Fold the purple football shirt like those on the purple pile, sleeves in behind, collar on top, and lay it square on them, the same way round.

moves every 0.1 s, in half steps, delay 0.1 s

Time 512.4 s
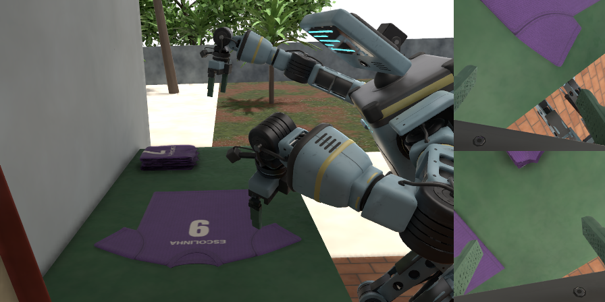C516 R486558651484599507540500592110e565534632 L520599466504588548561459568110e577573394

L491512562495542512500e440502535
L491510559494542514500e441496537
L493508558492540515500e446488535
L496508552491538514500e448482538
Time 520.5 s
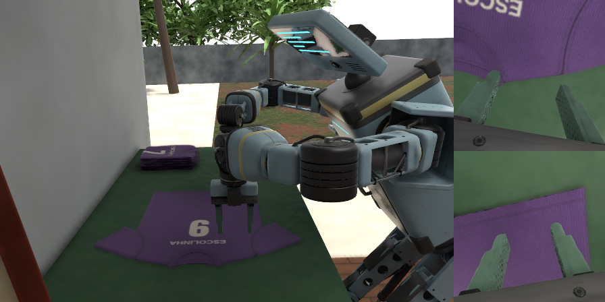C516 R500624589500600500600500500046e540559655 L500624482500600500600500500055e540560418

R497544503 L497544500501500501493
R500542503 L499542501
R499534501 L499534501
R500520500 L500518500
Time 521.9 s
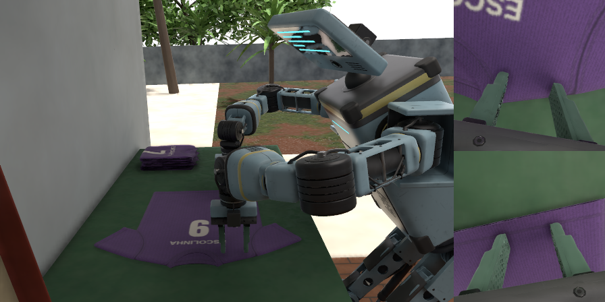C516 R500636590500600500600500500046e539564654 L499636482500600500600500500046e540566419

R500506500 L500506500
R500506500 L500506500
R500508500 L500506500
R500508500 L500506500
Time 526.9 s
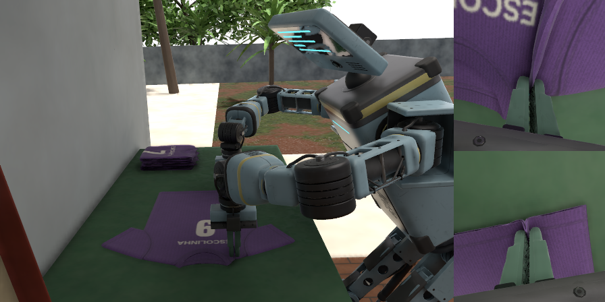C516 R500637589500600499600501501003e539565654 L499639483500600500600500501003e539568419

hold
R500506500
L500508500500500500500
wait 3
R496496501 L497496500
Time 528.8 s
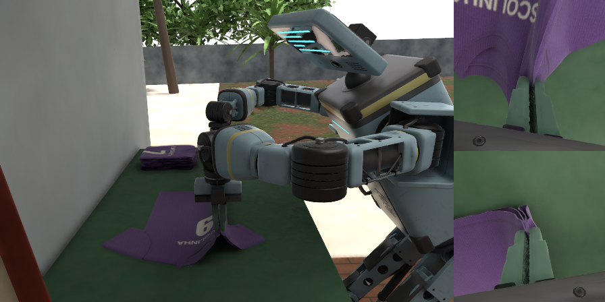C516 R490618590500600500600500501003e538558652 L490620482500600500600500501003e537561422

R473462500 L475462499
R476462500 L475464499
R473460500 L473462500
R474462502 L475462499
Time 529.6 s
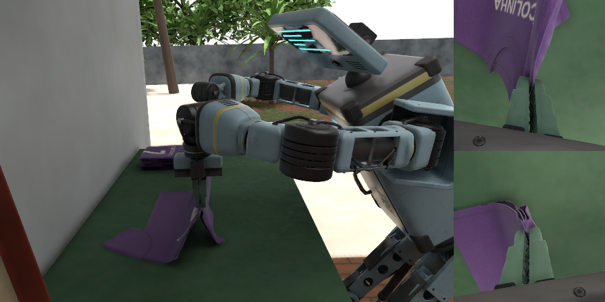C516 R479602590500600500600500501003e534551646 L479603482500600500600500501003e534554428

R476466500 L476466500
R479468500 L479470500
R479470500e495480483 L479470500
R479472500 L480472499e493478519
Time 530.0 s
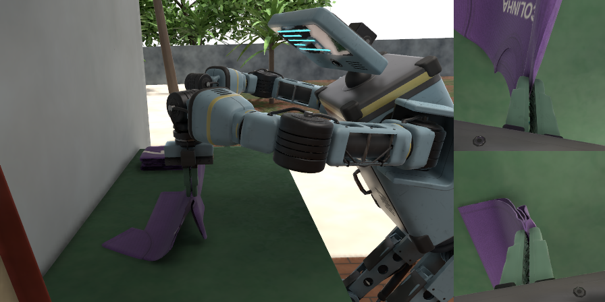C516 R474595590500600500600500501003e532549642 L474596482500600500600500501003e532551432

R482472500 L480474499e493480519
R484474501 L482474500e493488517
R486478499 L487480501e494494514
R492488500 L492488500e497494508
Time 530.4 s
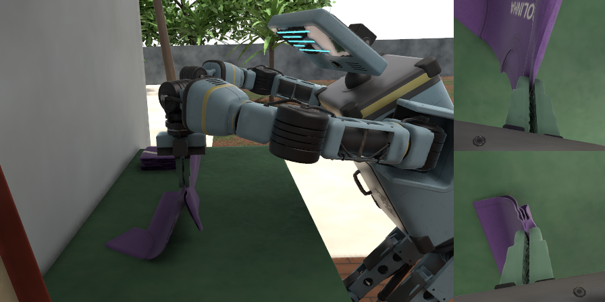C516 R470589590500600500600500501003e531545638 L470590482500600500600500501003e530548436

R497498500 Le500498503
hold
hold
hold
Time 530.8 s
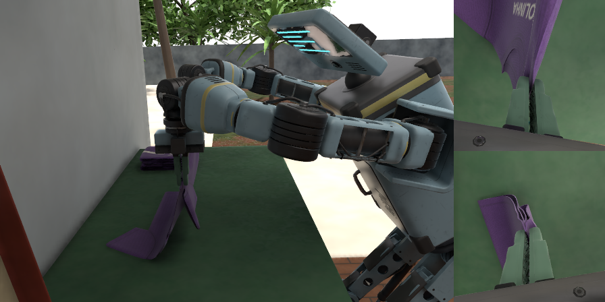C516 R469588590500600500600500501003e530545637 L469590482500600500600500501003e530547437

hold
hold
hold
hold
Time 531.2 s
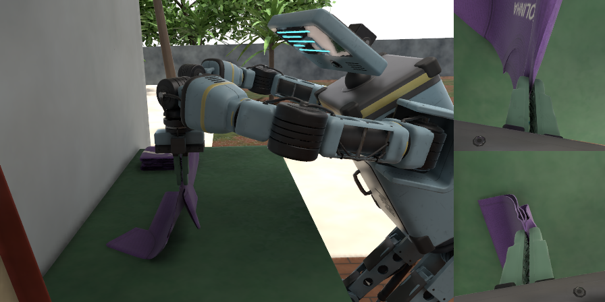C516 R469588590500600500600500501003e530544637 L469589482500600500600500501003e530547437

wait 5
R500508500 L500508500
R500518500499500501500 L501516499
R501522501500500503500 L501522499500500503500
R503522500 L503524500
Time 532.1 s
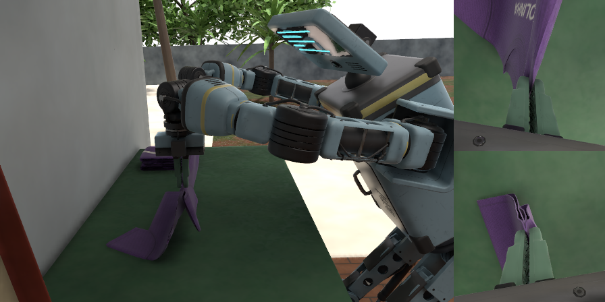C516 R469591590499600500600501501003e530545637 L469592482500600500600500501003e530548436

R504522502500500503500 L506522500500500503500
R504524502500500503500 L507522499500500503500
R506524500500500503500 L507522499500500503500
R507522499500500503500 L508524500500500503500
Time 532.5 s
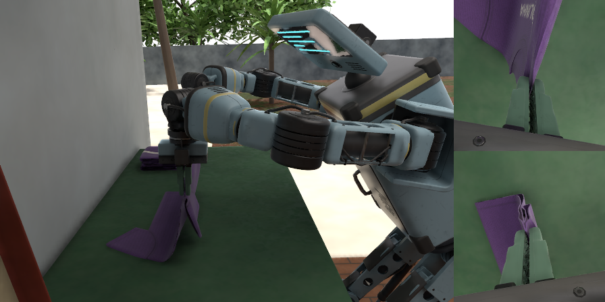C516 R470595590497600500600503501003e531548639 L470596482498600500600502501003e531550434

R508522500500500503500 L511522501501500504500
R511522501498500504500 L513522499
R517522501500500506500 L516520499501500504500e509502483
R520522501 L518522500
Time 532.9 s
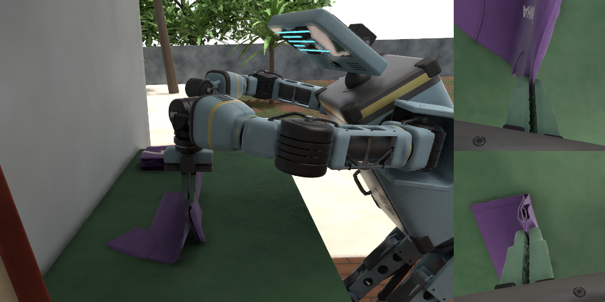C516 R472600590494600499600506501003e532550642 L473602482495600500600505501003e532553431

R521520500501500504500 L523520501500500506500
R524520500 L524522500
R527520500501500504500 L526520498500500503500
R528522501500500506500 L528522499500500503500
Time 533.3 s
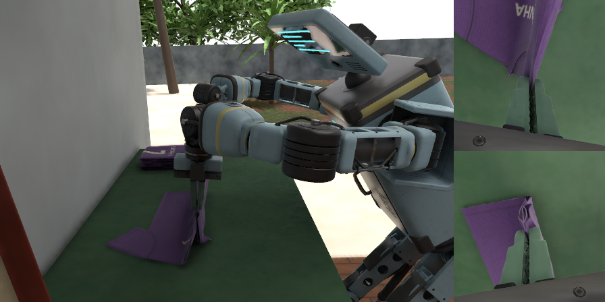C516 R477605590491600500600509501003e535552646 L477606482492600500600508501003e534554426

R527522500 L527522500500500506500
R527522500500500503500 L527520500500500506500
R527522500501500504500 L526522498501500504500
R525522501500500506500 L524524500501500504500
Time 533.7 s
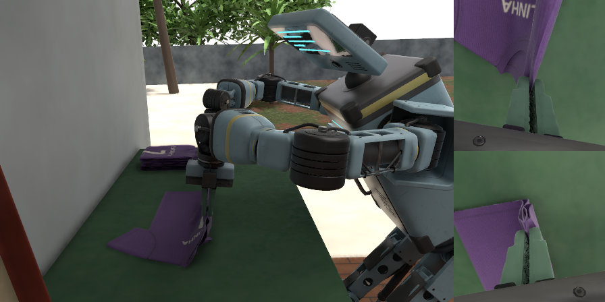C516 R483610590488599500599512501003e537554651 L483611482488599500599512500003e537556422

R524522500500500506500 L524524500500500506500
R524524500 L524522500
R524524500500500503500 L524522500498500504500
R524524500500500506500e512502513 L524522500500500506500e511502488
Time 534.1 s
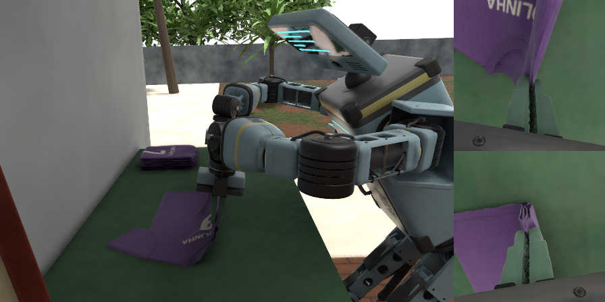C516 R488614590485599500599515501003e540556654 L488615482485599500599515500003e540558419

R525522501500500506500 L526522498
R525520501500500506500 L526522498501500504500
R524522500 L525522501500500506500
R524524500501500504500 L524522500
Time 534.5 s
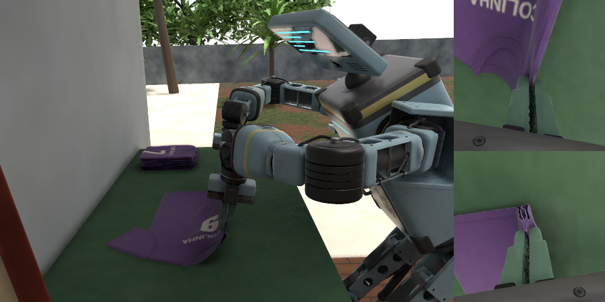C516 R493619590481598499598519501003e543557657 L493620482482598500598518500003e542560416

R524522500500500506500 L524522500500500506500
R524518500500500506500 L524520500500500506500
R525518501500500506500 L526520498500500506500
R525520501500500506500 L524518500500500506500
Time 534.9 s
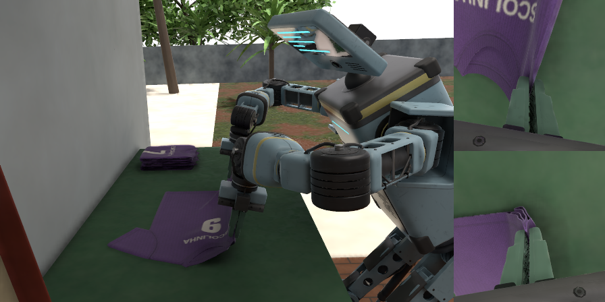C516 R499624590477597499597523501003e545559659 L499625482478597500597522500003e544562414

R524520500500500506500 L524518500501500507500
R524518500501502507500 L523518498
R523516501 L523518498500500506500
R521514500501500504500 L523516501500500506500
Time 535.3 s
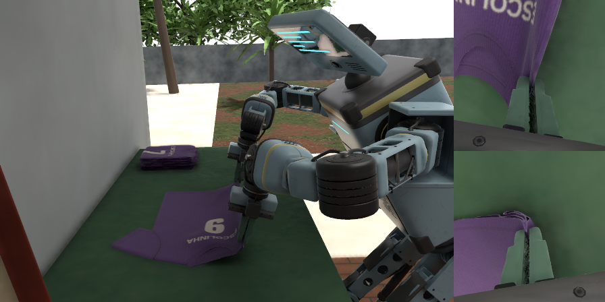C516 R505628590473596500596527500003e547562662 L505629482474597500597526500003e547564411

R521514500500500506500 L523512501500498506500
R523512501500500506500 L521512500500498506500
R523512501500500506500 L523512498500500506500
R521512500 L521510500
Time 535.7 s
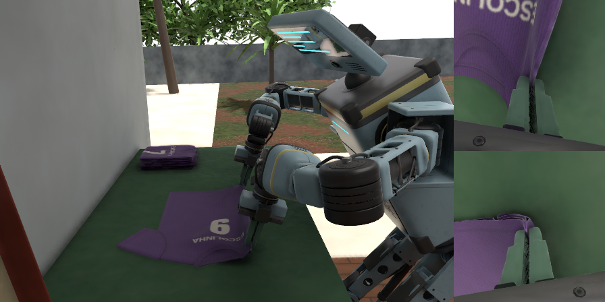C516 R509631590470595499595530500003e548564663 L509632482470595500595530501003e548567410

R520510498501500504500 L518508500500500503500e504500496
R518508500501500504500 L518510500501500504500e506502497
R520508501500500503500 L518508500500500506500e506504495
R517506501500500503500 L517506498
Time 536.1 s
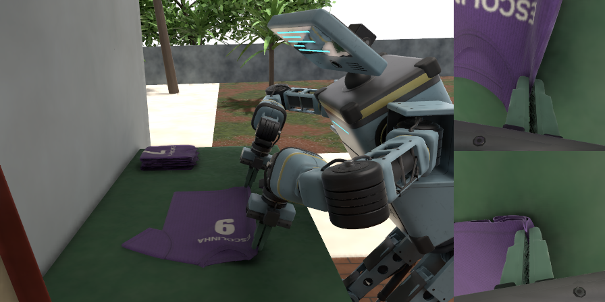C516 R513633590467594500594533500003e549565664 L514634482467594500594533501003e549567409

R511504501 L510504499
R503502500
hold
hold
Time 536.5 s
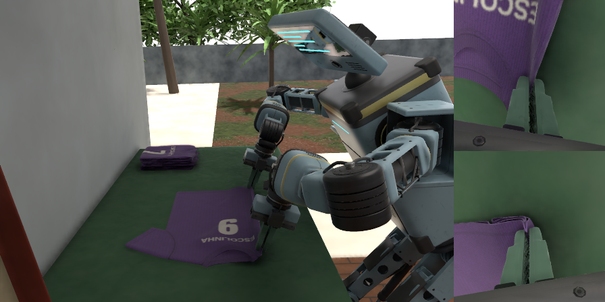C516 R515634590466594500594534500003e550566665 L515635482466594500594534501003e550568408

hold
R500498500500500500510 L500498500500500503510
R503498500500500500506 L503498500501500501506
R504498502500500500515 L504498499500500500512
R506498500 L506498500
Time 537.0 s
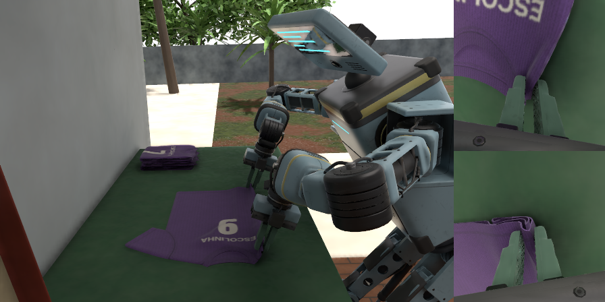C516 R515633590466594500594534500013e550566665 L516634482466594500594534501011e550568408

R506496500500500500514 L506498500500500500509
R506496500 L506498500
R506498500500500500509 L506496500500500500509
R506498500 L506496500
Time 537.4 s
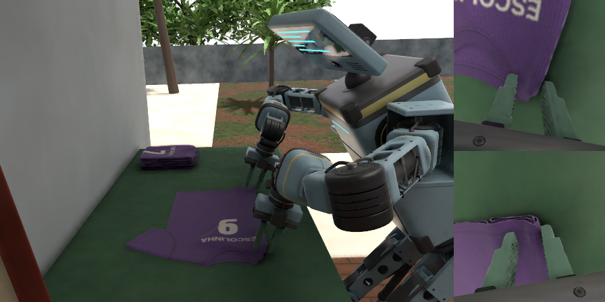C516 R517633590466594500594534500033e551566665 L517634482466594500594534501033e551568408

R506498500 L506498500
hold
R501496499e497492497 L503498500
R506486500e501486501 L507486499
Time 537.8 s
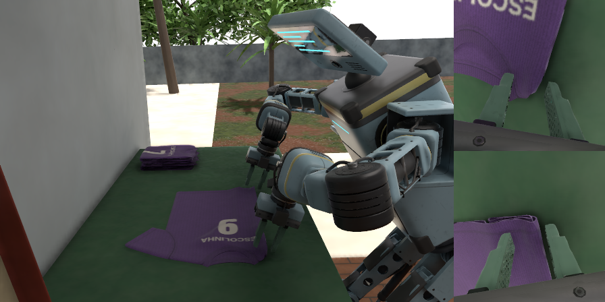C516 R518632590466594500594534500036e551566665 L518633482466594500594534501035e551568408

R511474501500500500504 L511474501500500497504
R511466501500500497500 L513466499
R508464500 L510464499500500497500
R506464500500500494500 L507464499499500496500
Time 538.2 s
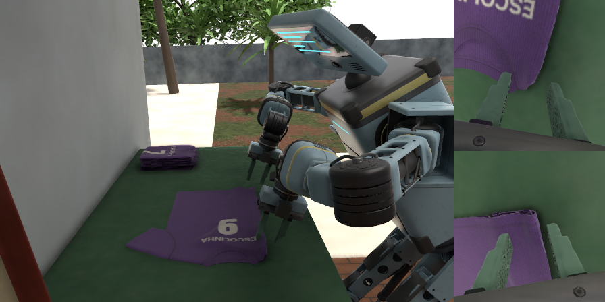C516 R520627590467594500594533500040e552563666 L520628482467594500594533501039e551566407

R503464500500500494504 L501464499499500496504
R490462501499500493500 L490462501499500493500
R479462500500500492500 L479462500499500490500e494470505
R465464500501500489500 L463464501499500490500
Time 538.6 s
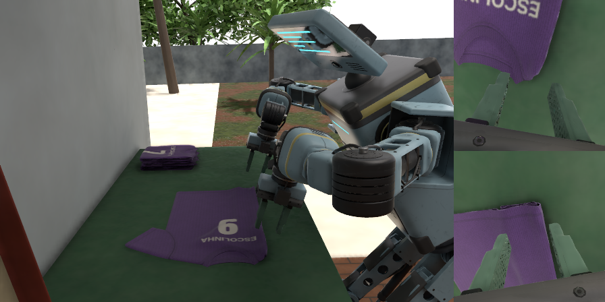C516 R519619590471596499596529500044e553559666 L519620482471596500596529501043e552562407

R452466498501500489500 L452466500501500489500
R443472500501500489500 L443472500501500489500
R441476500499500490503 L441476500501500489503
R443488500499500490500e478490479 L442488501499500490500
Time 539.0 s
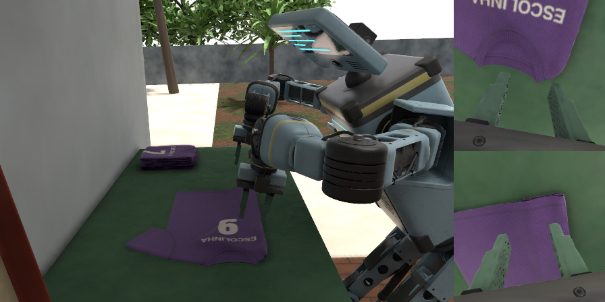C516 R510612590478598500598522501044e549555663 L510613482478598500598522501043e549557410

R446496500500500492500e476490476 L445496501500500492500e476494521
R446498500500500492500 L448500502500500492500
R446498500500500492500 L448498502500500494500
R448504499500500492500 L448504502500500492500
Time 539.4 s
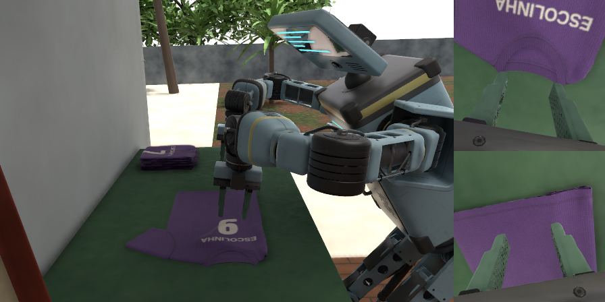C516 R497610590486599500599514501047e544553658 L497612482486599500599514501046e544556415

R448504499499500493500 L446502500500500492500
R449504500499500493500 L448502502499500493500
R450506499500500494500 L450504502500500494500
R453508499500500494500 L453506502500500494500
